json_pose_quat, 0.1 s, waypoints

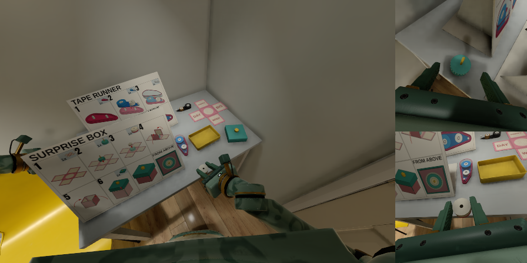R 351 -47 109, 67 47 -57, 58 -82 1, 35. L 469 536 74, 56 -41 -72, -60 -80 0, 84. Base. Camera 132 -6 597, 64 -5 -77, -8 -100 0
{"right": {"position": [0.351, -0.047, 0.109], "rotation": [0.136, -0.845, -0.270, -0.441], "gripper": 0.035}, "left": {"position": [0.469, 0.536, 0.074], "rotation": [0.117, 0.880, -0.293, 0.355], "gripper": 0.084}, "base": [0.000, 0.000, 0.000]}

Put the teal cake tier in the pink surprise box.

{"right": {"position": [0.353, -0.046, 0.109], "rotation": [0.140, -0.845, -0.269, -0.441], "gripper": 0.033}, "left": {"position": [0.481, 0.530, 0.050], "rotation": [0.116, 0.879, -0.296, 0.355]}}
